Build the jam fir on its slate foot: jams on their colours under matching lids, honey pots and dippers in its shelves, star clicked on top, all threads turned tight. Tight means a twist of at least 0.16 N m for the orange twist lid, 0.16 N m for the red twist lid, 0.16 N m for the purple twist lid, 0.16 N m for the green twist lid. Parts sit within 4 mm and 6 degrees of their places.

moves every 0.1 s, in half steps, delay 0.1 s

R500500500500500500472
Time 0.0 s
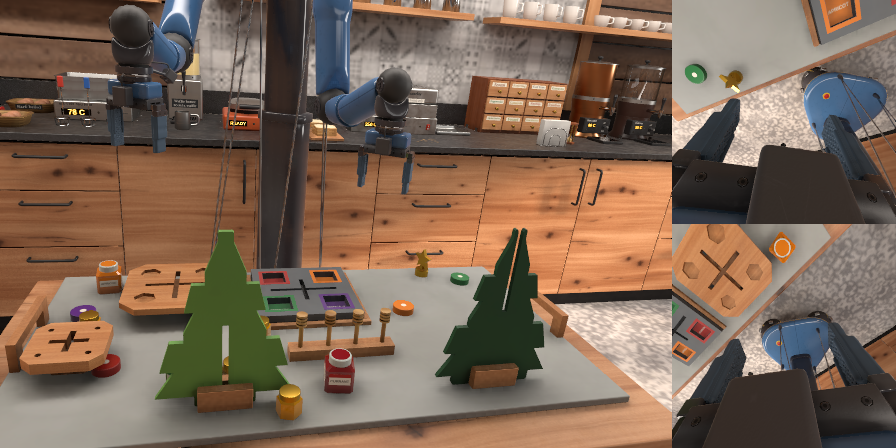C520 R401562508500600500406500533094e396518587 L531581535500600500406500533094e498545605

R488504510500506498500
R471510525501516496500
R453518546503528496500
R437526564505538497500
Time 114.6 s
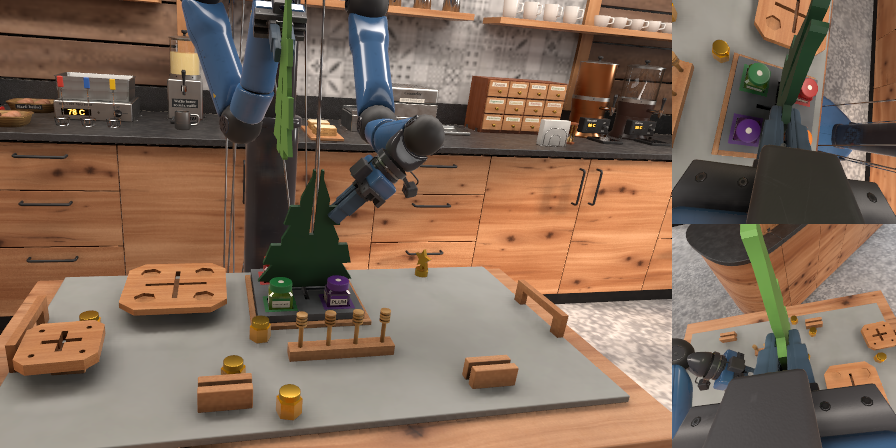C520 R476510485520554418403500476012e445553555 L503583486433574503477476594008e527549562

R528502529 L497508494
R536502540 L498508496
R539502543 L501504499
R536502540
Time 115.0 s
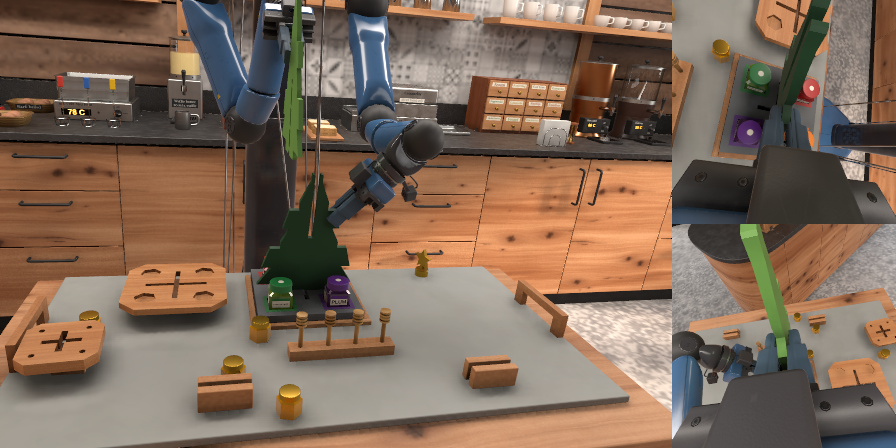C520 R481511490520554418403500476012e448553558 L502585485433574504478475594008e527548561

R532502536 L501498499
R526502528 L499498501496500499500
R517500519 L497496509489500497500
R509500511 L495496520482500496500
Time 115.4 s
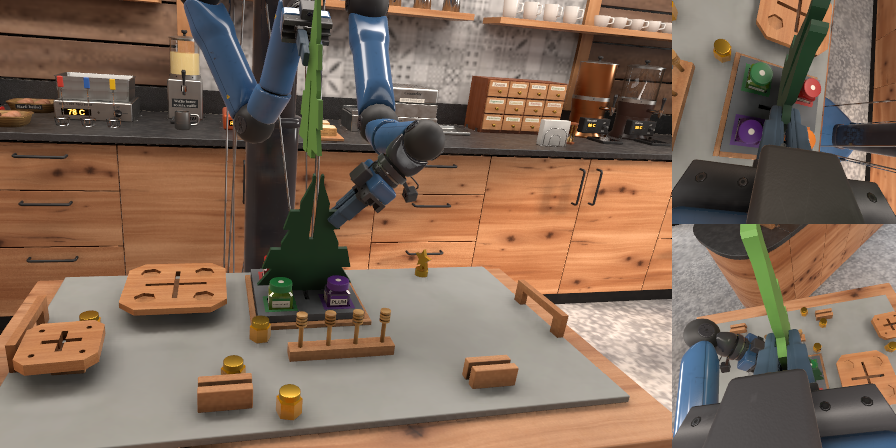C520 R489512498520554418403500476012e452553564 L503585485433574502478477595008e526549563

L491498530477500495500
L491502533477500495500
R500498500 L491506533479500496500
L494508524484500496500
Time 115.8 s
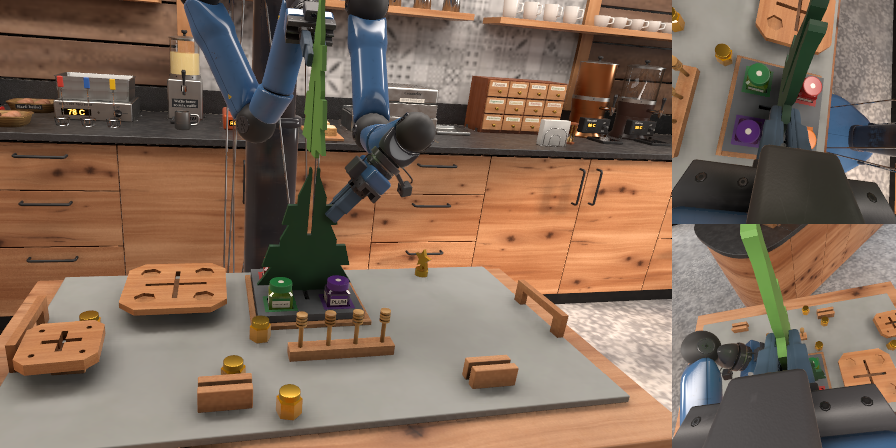C520 R490512499520554418403500476012e452553564 L501585491436576492477491597008e524556573

L495508517490500499500
L496506510494500500500
L500506506
L500502503
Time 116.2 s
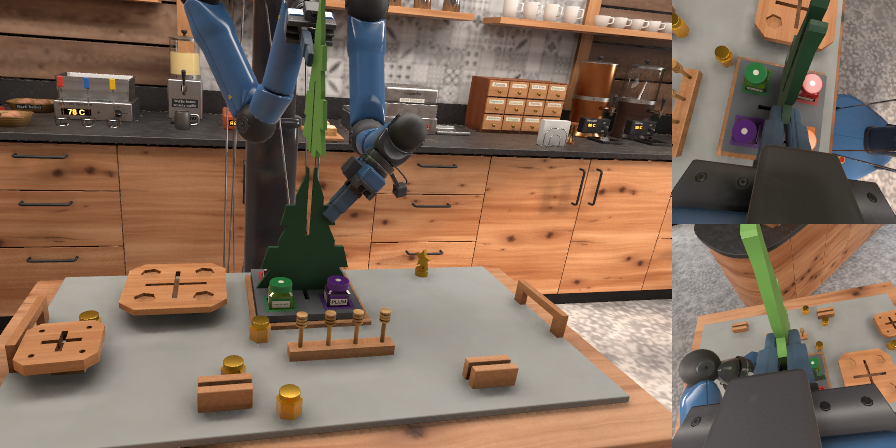C520 R490512499520554418403500476012e452553564 L500587495437576485477500597008e523560580

hold
hold
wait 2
R500512497499502499500
R501524496
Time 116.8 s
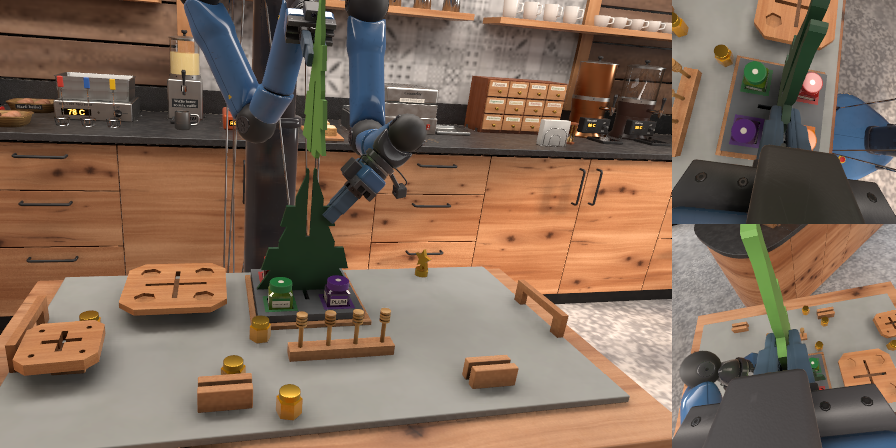C520 R490512499520554418403500476012e451554565 L500587495437576485477500597008e523560581

R500526497499502501500
R499520499
R499516499
R500512500
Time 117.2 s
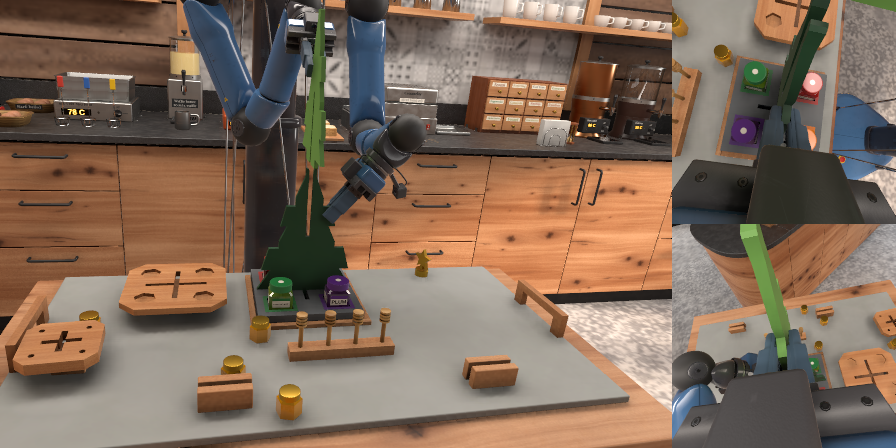C520 R490517498519553418403499478012e448557567 L500587495437576485477500597008e523560581

R499514501
R499514501
hold
hold
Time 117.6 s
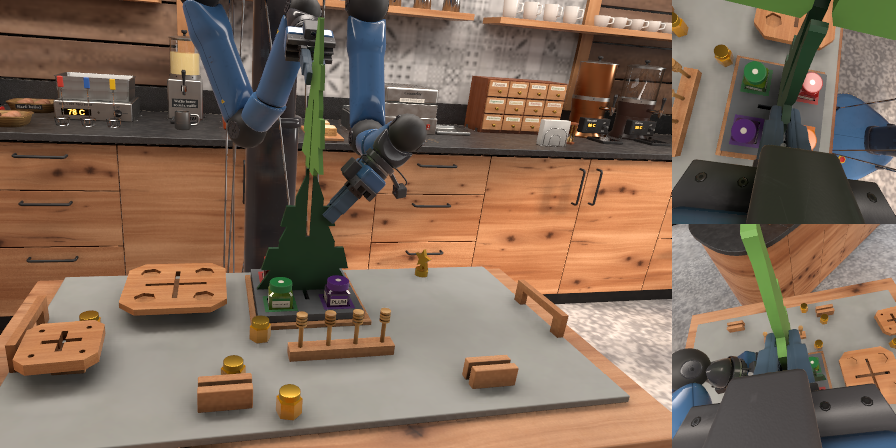C520 R490520498519553418403499478012e446558569 L500587495437576485477500597008e523560581

hold
R501526501
R501554501
R499566501500500500500
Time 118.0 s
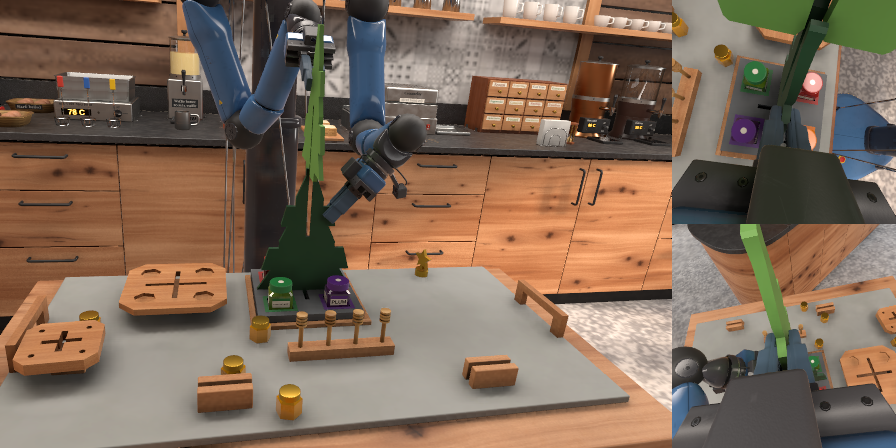C520 R490527497518554418402499478012e441561572 L500587495437576485477500597008e523560581

R499566501
R499566501
R499566501
R499558501
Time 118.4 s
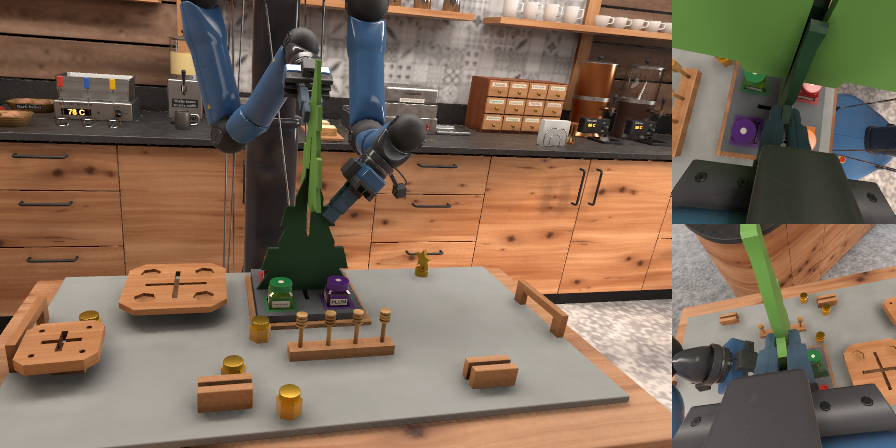C520 R490541497519554418403500478012e431565579 L500587495437576485477500597008e523560581

R500550503
R500538503
R499526501
hold
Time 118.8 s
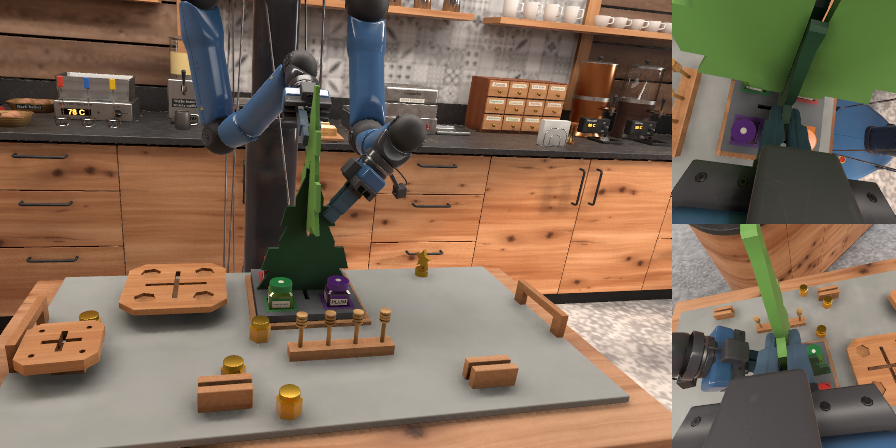C520 R490550498519554418403499478012e426567582 L500587495437576485477500597008e523560581

R500502500
hold
hold
R499502501
R499508501
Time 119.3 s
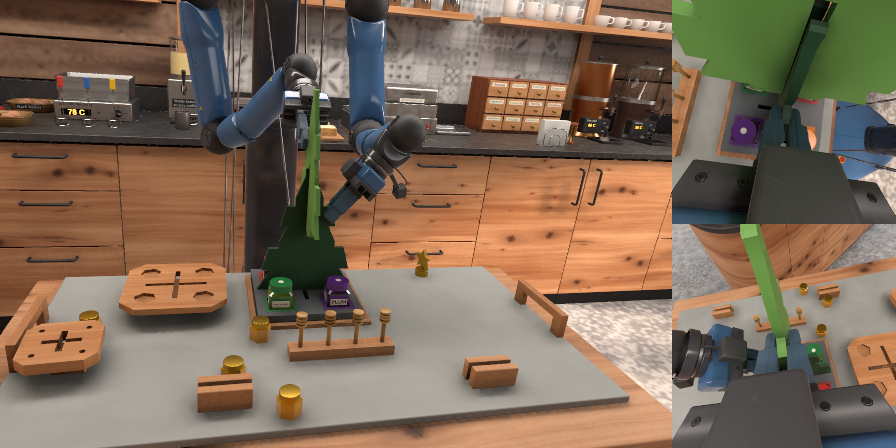C520 R490551497519554418403499478012e426567582 L500587495437576485477500597008e523560581

R500512500
R500512500
R499512501
R500512503
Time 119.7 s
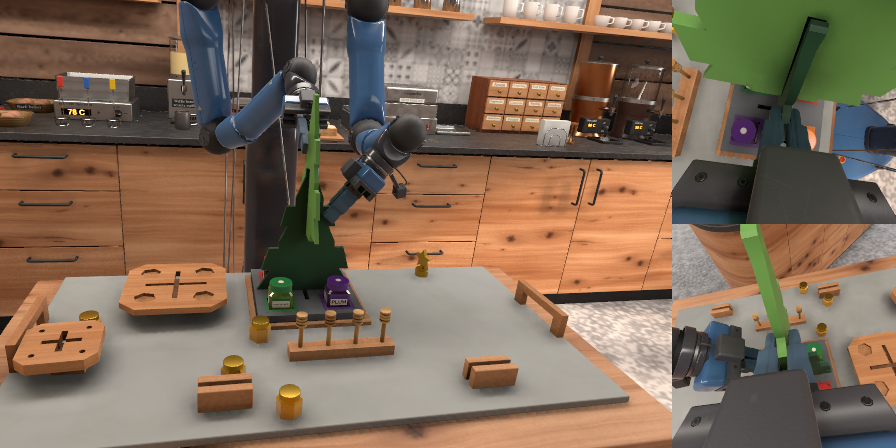C520 R490553497518554418403499478012e425567583 L500587495437576485477500597008e523560581

R500512503
R500510500
R500506500
hold
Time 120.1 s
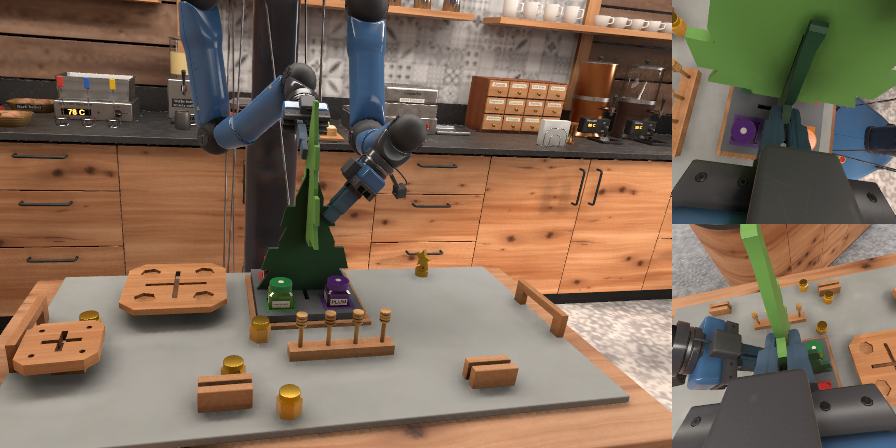C520 R490556497518554418403499478012e423567584 L500587495437576485477500597008e523560581

hold
hold
R499522501
R499548501
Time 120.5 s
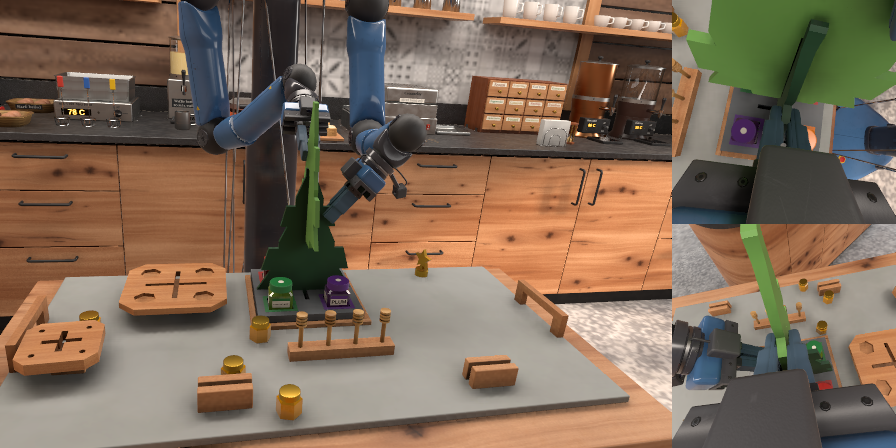C520 R490557497519554418403500478012e423567584 L500587495437576485477500597008e523560581

R499560501
R500560503
R500560503
R499558501
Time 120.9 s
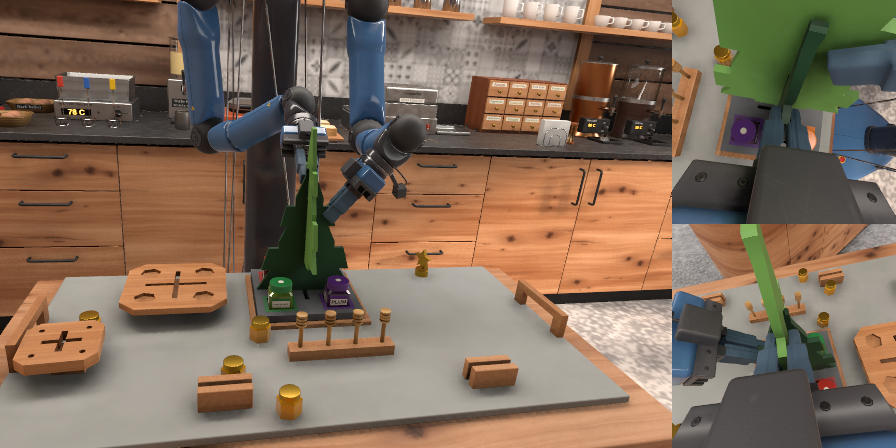C520 R490570498518554418402499478012e418568587 L500587495437576485477500597008e523560581

R500552500
R499544501
R499534501
R499522501
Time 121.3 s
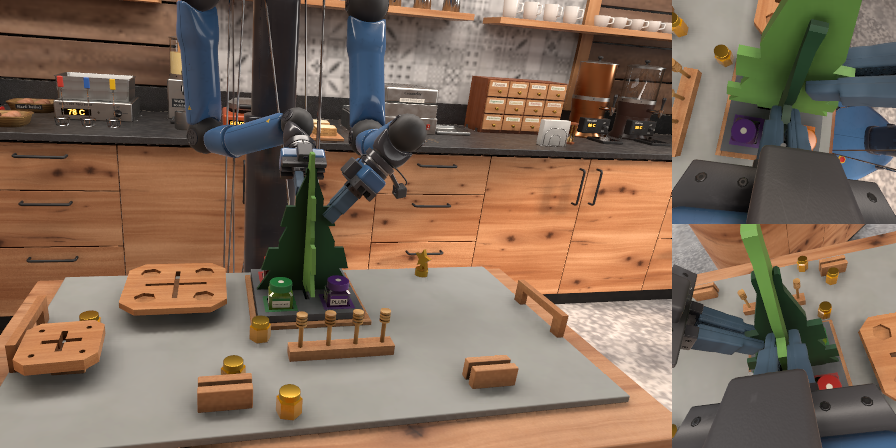C520 R490582498519554418403499478012e415568590 L500587495437576485477500597008e523560581

R500510503
R501502501
hold
hold
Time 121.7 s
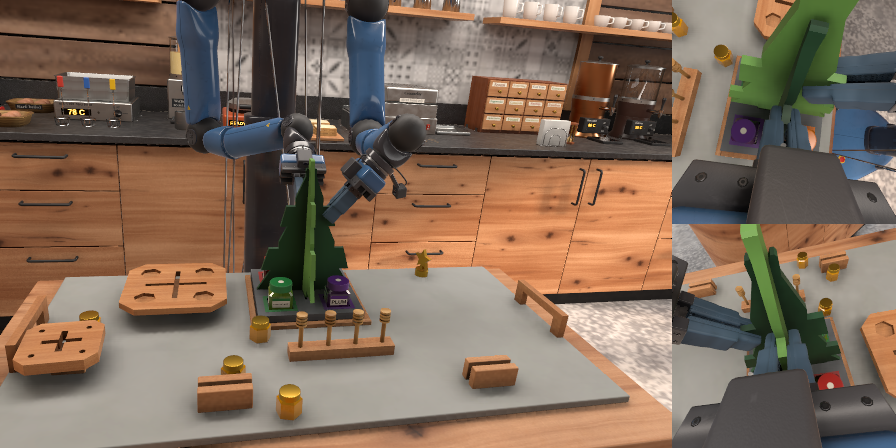C520 R490584498518554418403499478012e414568590 L500587495437576485477500597008e523560581

R499500501
R499504501499500499500
R500506500
R500504500
hold
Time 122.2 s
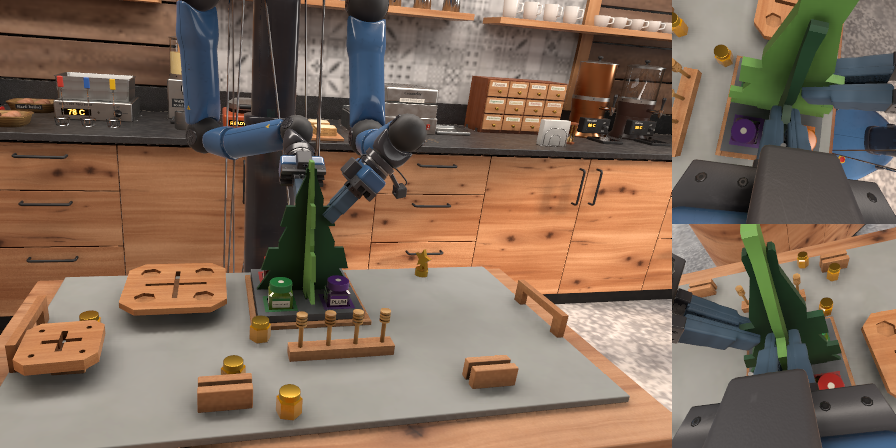C520 R490585498519553417403500478012e414568590 L500587495437576485477500597008e523560581

hold
R499500501
R499500501499500501500
hold
R500500500500500503500
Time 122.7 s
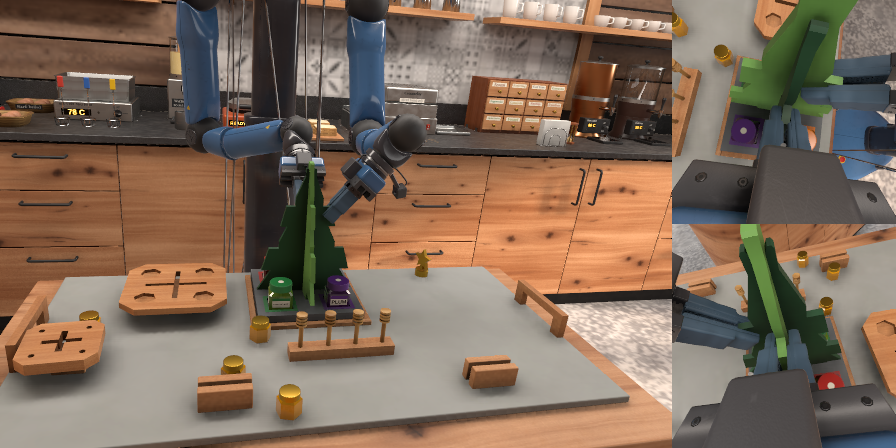C520 R490585498519553417403499478012e414568590 L500587495437576485477500597008e523560581

R500502500
R499506501500500500500
R499508501
R500508500
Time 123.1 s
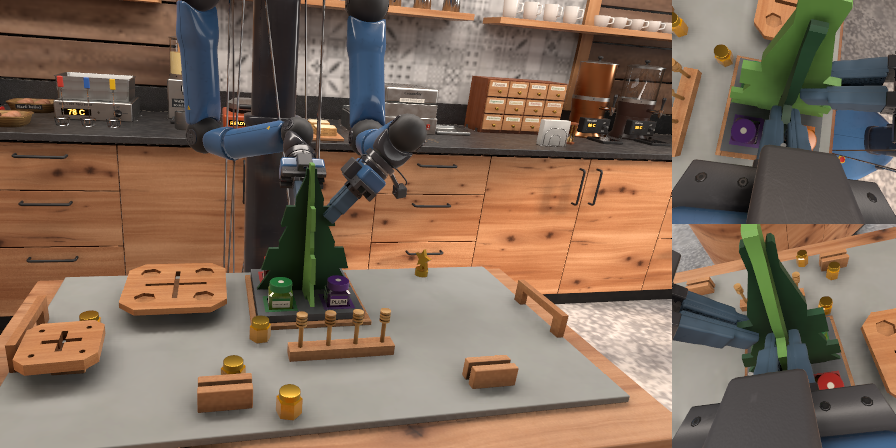C520 R490587498518554418403499478012e414568590 L500587495437576485477500597008e523560581

R500508500
R501506501
R500504503
hold
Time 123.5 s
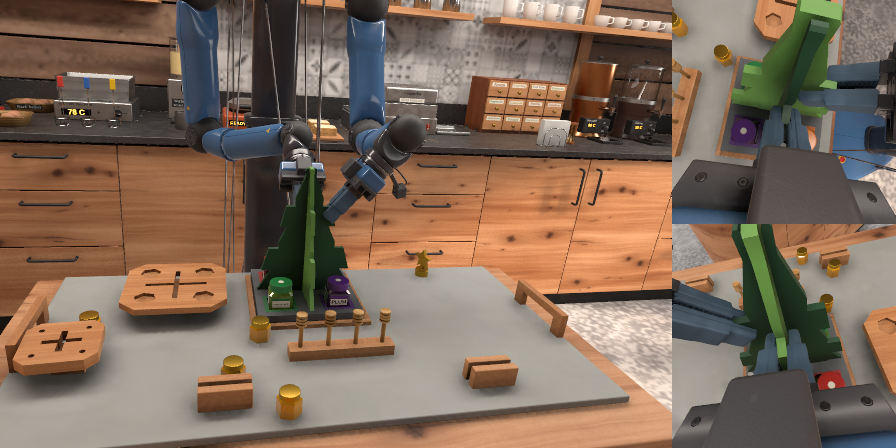C520 R490588498518553418403499478012e414568591 L500587495437576485477500597008e523560581

hold
R500500500
R500500500501500499514 L500500500500500500512
hold
hold
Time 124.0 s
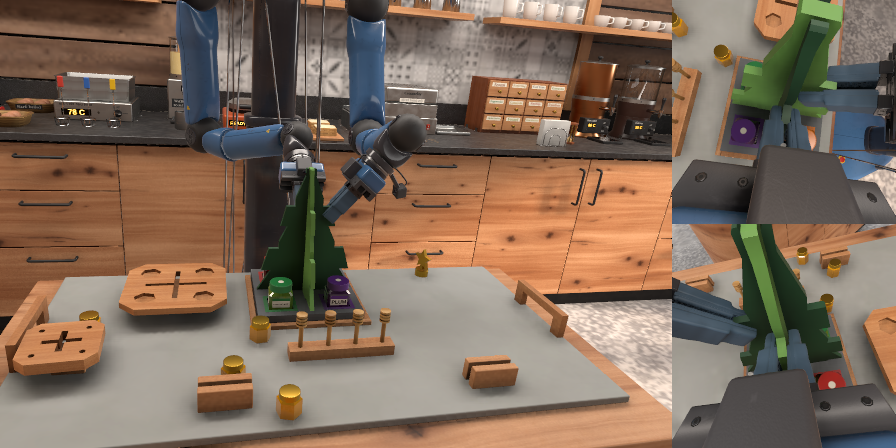C520 R490588498519553418403500478012e414568591 L500587495437576485477500597008e523560581

R500500500
hold
hold
R499496504 L501496501
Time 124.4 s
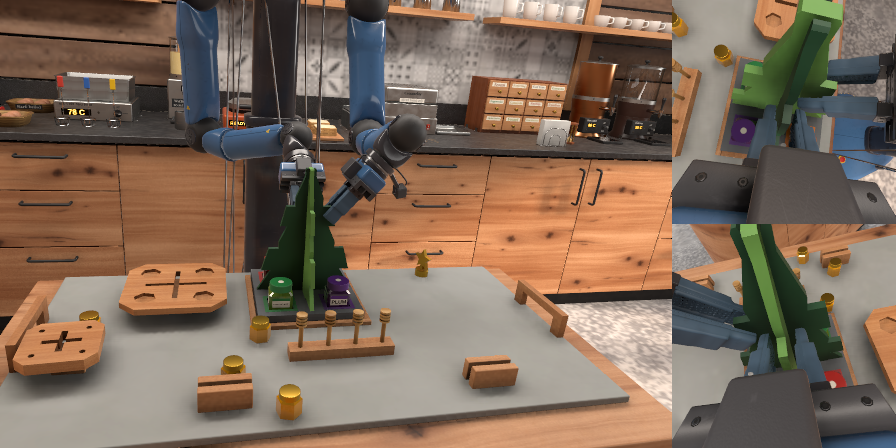C520 R490588498519554418403500478026e414568591 L500587495437576485477500597020e523560581

R493486521 L516480504
R488474541499500501500 L531462508
R489464555 L546448510501496499500
R487464557501500499500 L555446511504488496500
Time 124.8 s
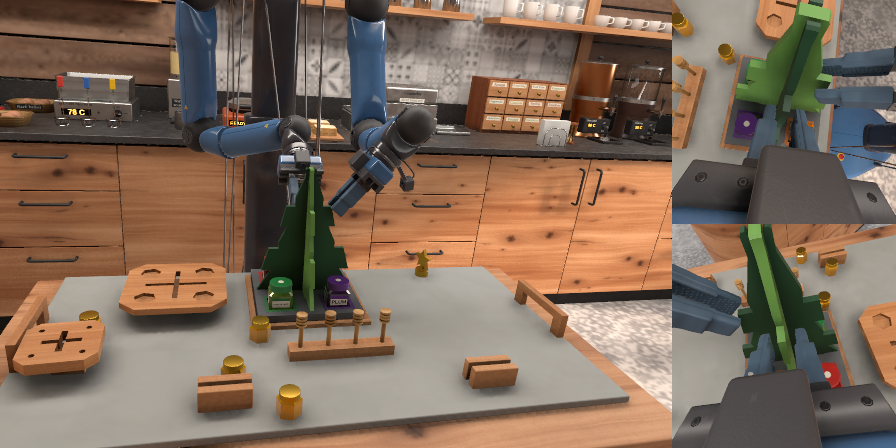C520 R488584506519553417403499478026e409568593 L506580497438577485476499597020e525559580

R477478542508498494500 L570464514512460487500
R462496522517496491500 L581486516521432481500
R441516504526494481500 L588496517521412481500
R422532489535492469500 L592500519515402481500
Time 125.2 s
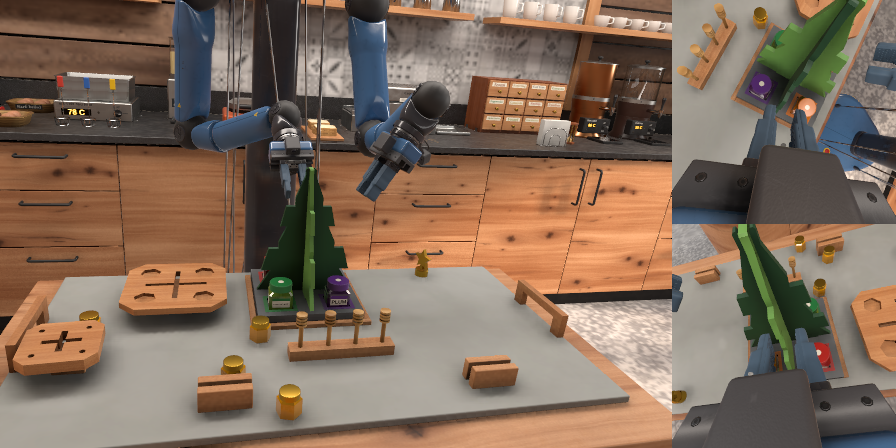C520 R480582511526561425404510475026e401568599 L524575500458586470435494575020e526562585

R416538484537498464500 L593500522509396484500
R419538484536504462500 L593500524502396486500
R419542484534506461500 L591498523494402489500
R418542485534508461500 L584496522488410492500
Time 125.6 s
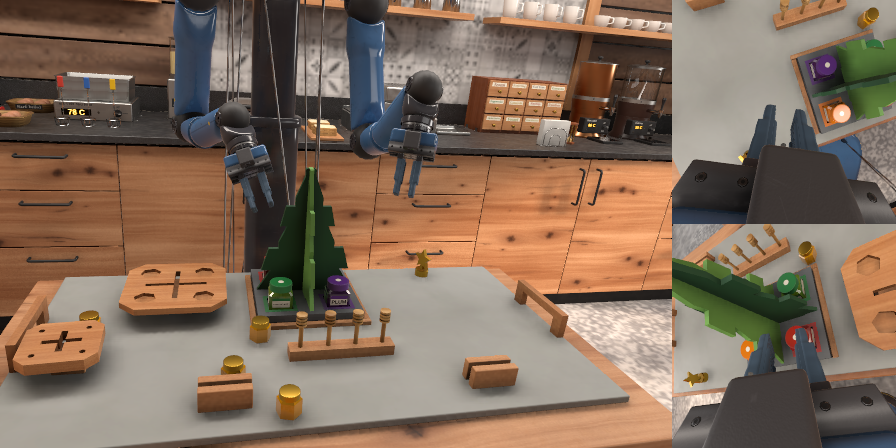C520 R461591508544569443411543483026e402566612 L544575505496589454400501509020e523565596

R416540487532510461500 L566496518489430495500
R415540488527510460500 L541498512490454496500
R412538491523508458500 L520500505494478497500
R408536493519506457500 L504500501499494499500
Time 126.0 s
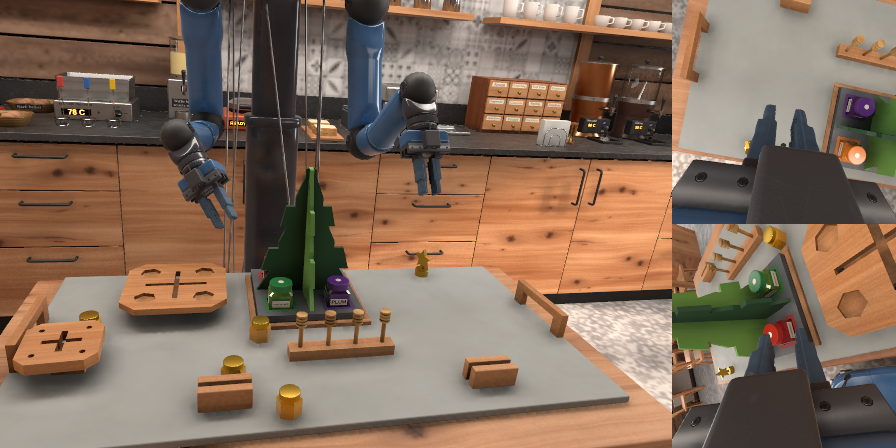C520 R442600505562564455429570500026e412566612 L554574508517585450404502471020e522567601

R401536497513504454500 L500500500
R394536499509502453500
R394534501503500453500
R397532504499498458500
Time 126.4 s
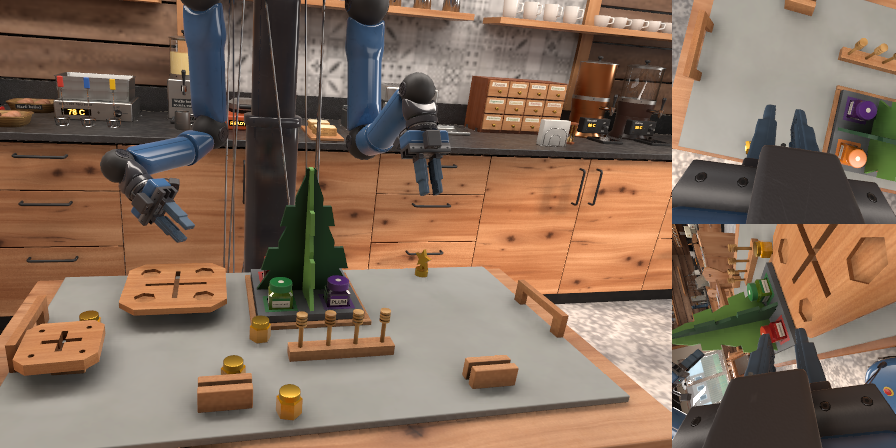C520 R420608505581540457458590506026e414568597 L554574508517585451404502471020e522567601

R404532505496500463500
R414534501496504469500
R422536495499506475500
R432534490501508479500
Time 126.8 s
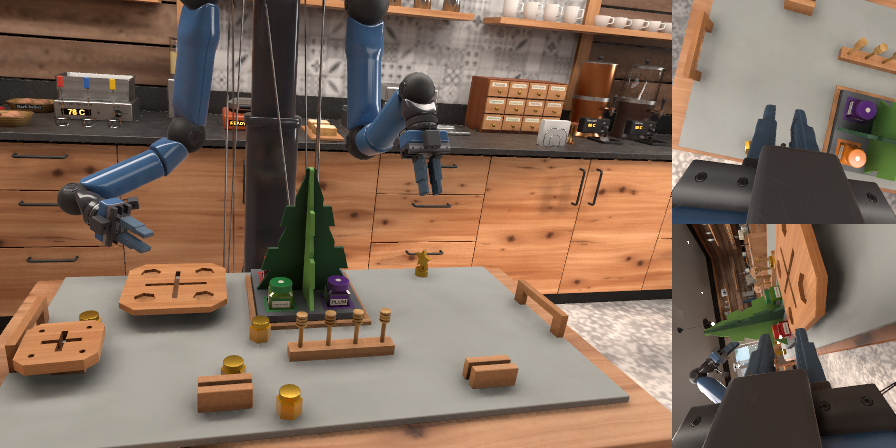C520 R400615505587517454482598503026e399567581 L554574508517585451404502471020e522567601

R451530484500510483500
R477528478501510487500
R505520474501508493500
R525510477
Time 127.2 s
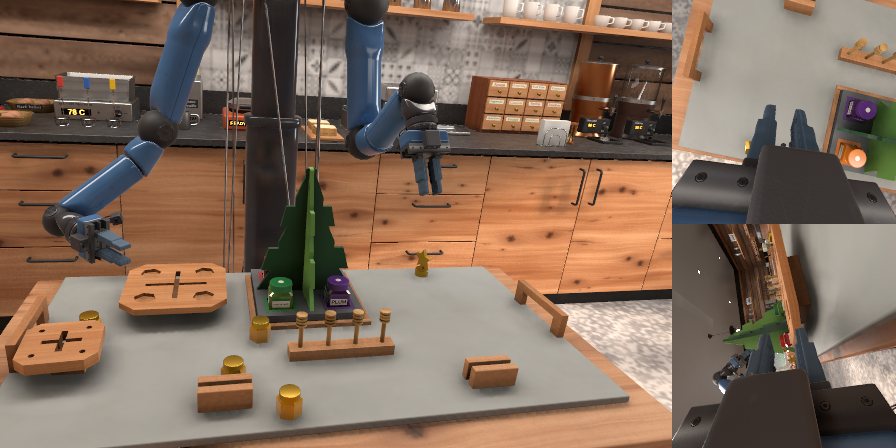C520 R394621501585508448493600504026e389563572 L554574508517585451404503471020e522567601

R522504488
hold
R501500501
R500500500
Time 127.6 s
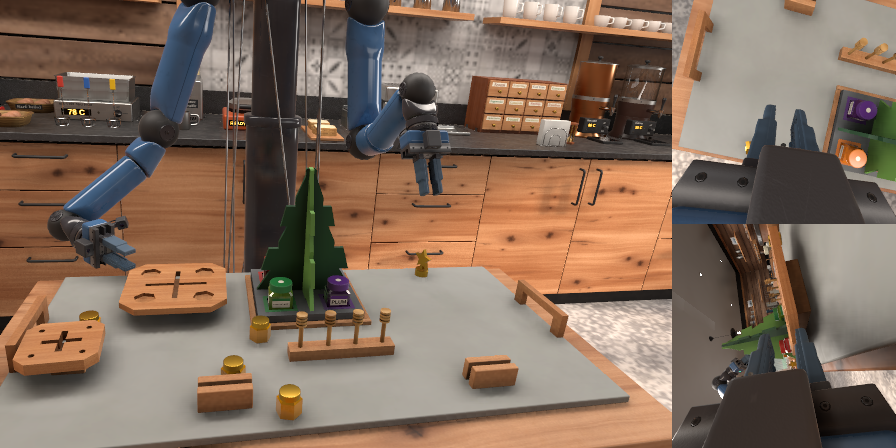C520 R397621499585508448493600504026e390564572 L554574508517585451404502471020e522567601

hold
hold
R518502490500500500526
R535502481
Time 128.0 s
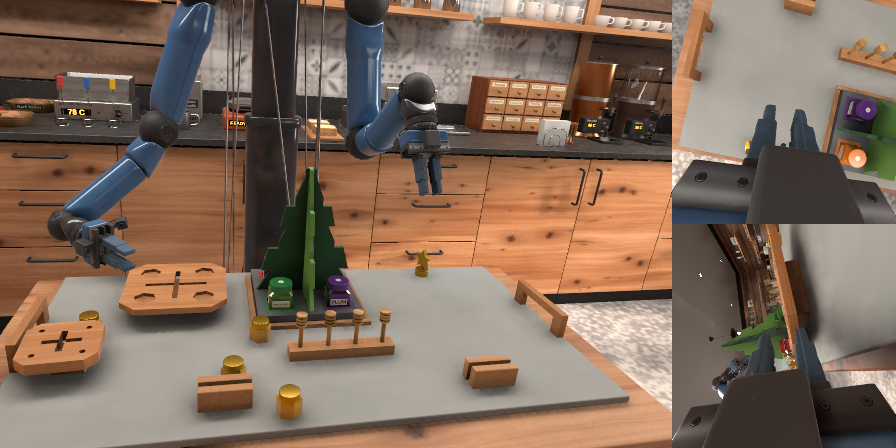C520 R398621498585508448493600504026e391564572 L554574508517585451404502471020e522567601

R542504476
R539504476
R531502482
R522502488
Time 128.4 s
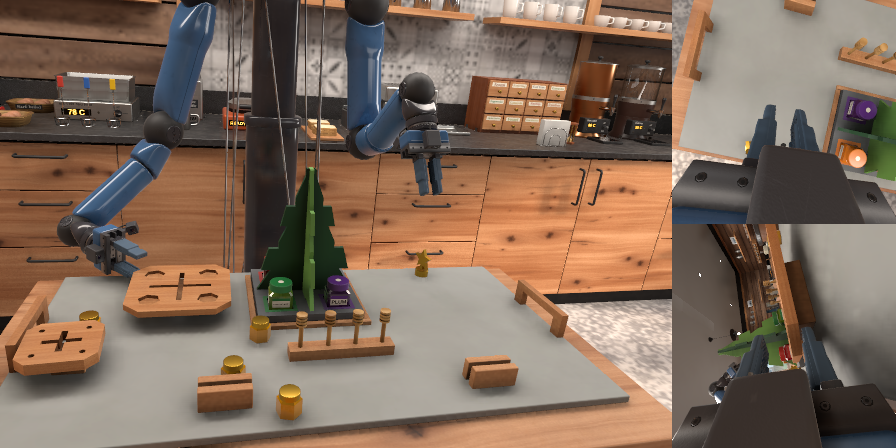C520 R406622494585508448493600504047e393564571 L554574508517585451404502471020e522567601

R510500493
R503500497
hold
hold
R500498500500500500460
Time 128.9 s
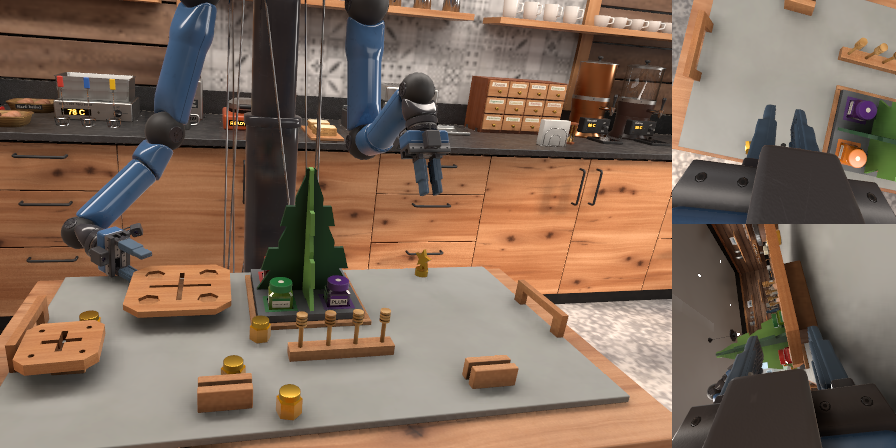C520 R408622492585508448493600504052e394564571 L554574508517585451404502471020e522567601

R500498500500500500460
R500500500500500500460
hold
hold
R500500500500500500460
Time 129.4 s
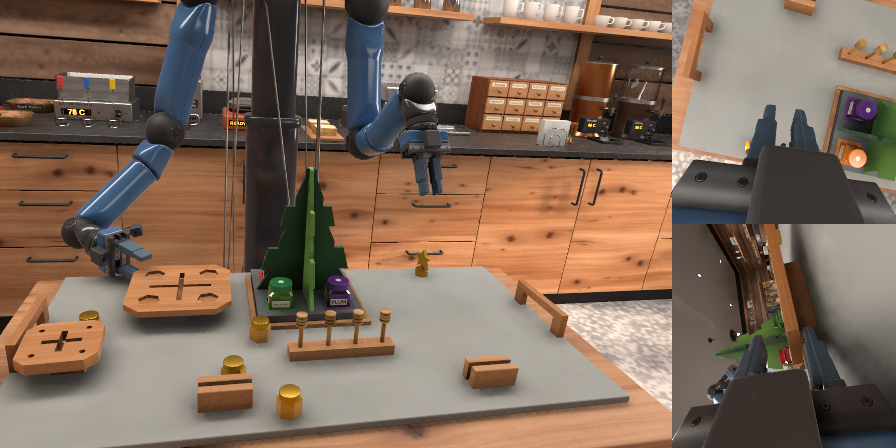C520 R408622492585508448493600504036e394564571 L554574508517585451404502471020e522567601

R500498500500500500472
R500498500
hold
hold
R500496500
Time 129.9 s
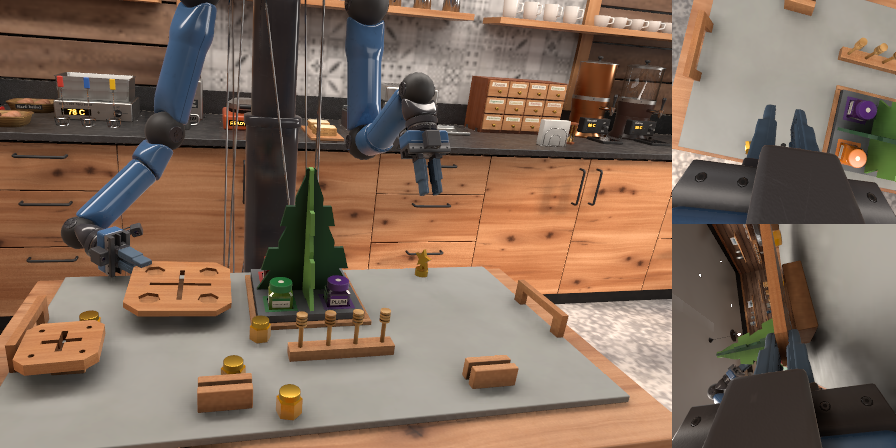C520 R408622492585508447493600504012e394564571 L554574508517585451404502471020e522567601

R500474500497498494500
R501448501493500487500
R508430500494502486500
R521418498500502489500
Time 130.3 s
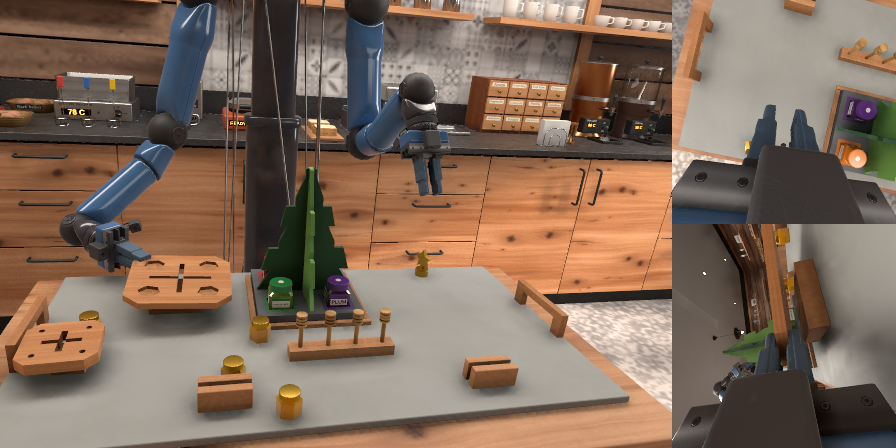C520 R408617492585504448497600502012e396565573 L554574508517585451404503471020e522567601

R544410497505504486500
R562406501512506481500
R571404501518506478500
R572400502518508478500
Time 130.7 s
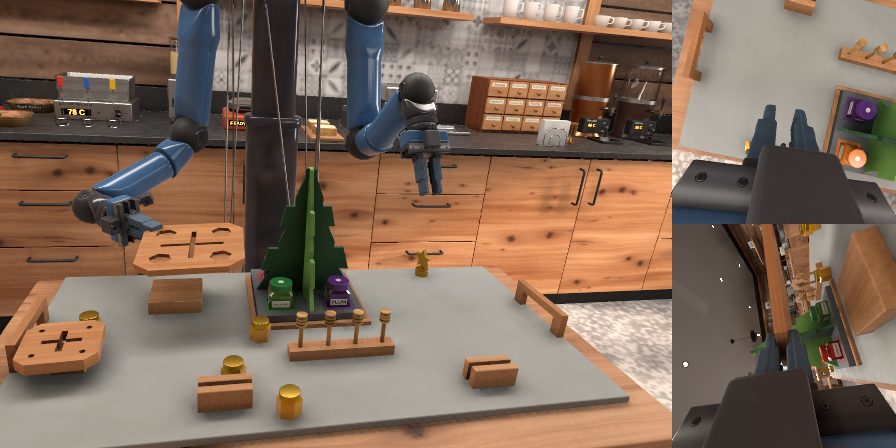C520 R417599492583499445506599508012e407568587 L554574508517585451404503471020e522567601

R574400504519508477500
R575402508519508477500
R577406512515506481500
R580410518508502488500
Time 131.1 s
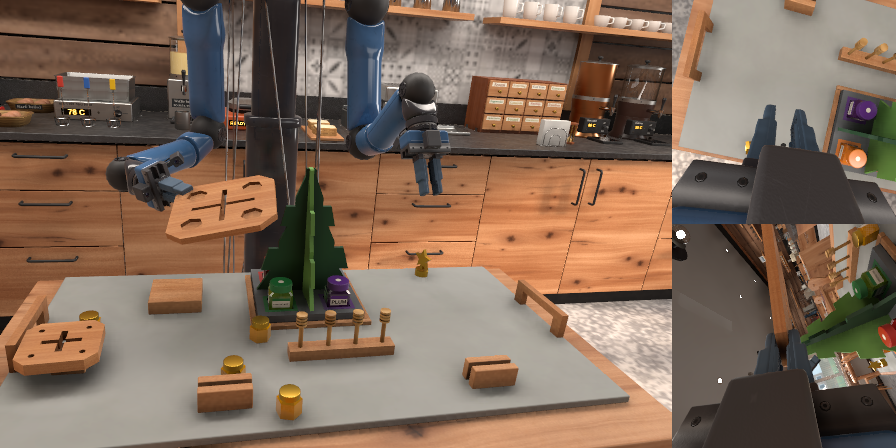C520 R436575493578496438524594524012e415567606 L554574508517585451404503471020e522567601

R587420525494496500500
R594430531482492513500
R596438536472488523500
R594448537468486528500
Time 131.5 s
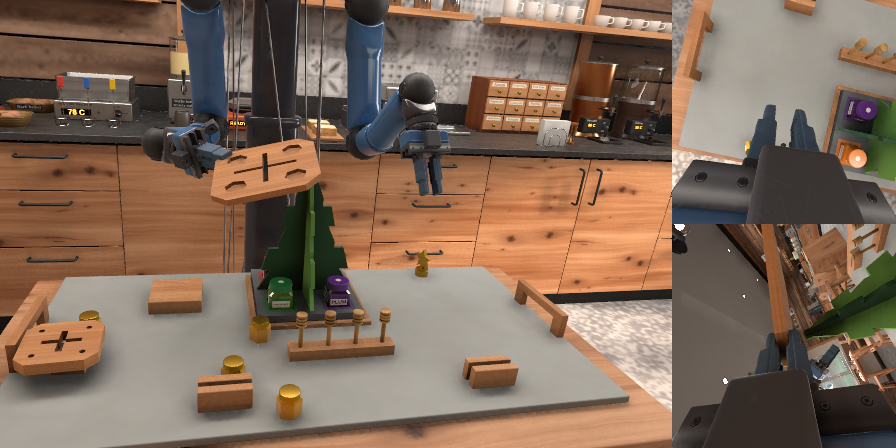C520 R455558499580497441518596520012e411566614 L554574508517585451404502471020e522567601

R577470532468488525500
R557492524474492519500
R531516513485496510500
R511530505
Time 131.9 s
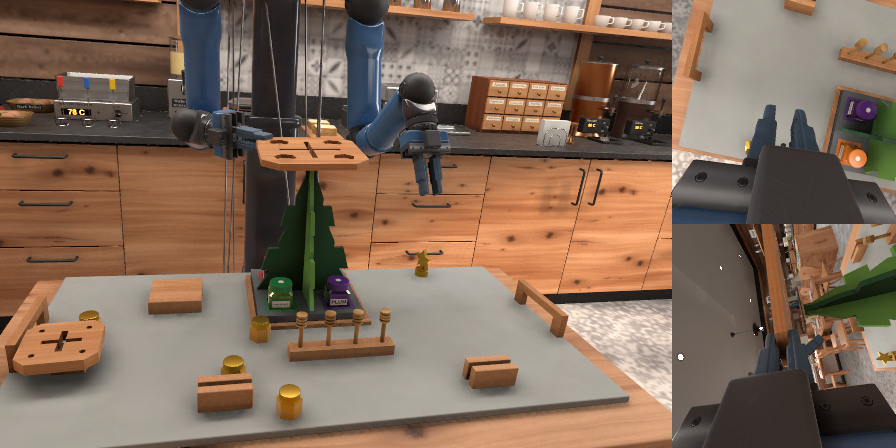C520 R470553505585500447501600503012e407566614 L554574508517585451404502471020e522567601

R501522501
R500506500499500499500
hold
R500498500
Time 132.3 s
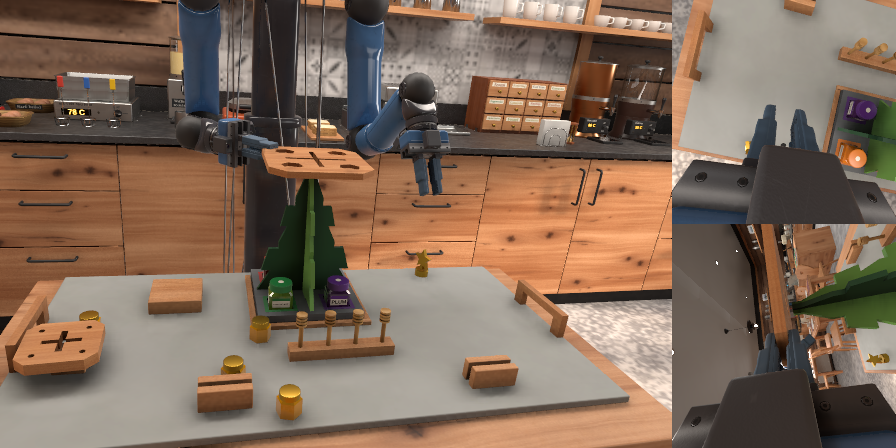C520 R471558505585501447499600501012e407566615 L554574508517585451404502471020e522567601

R499498501497500497500
R497502506
R496506510
R497506509500500497500
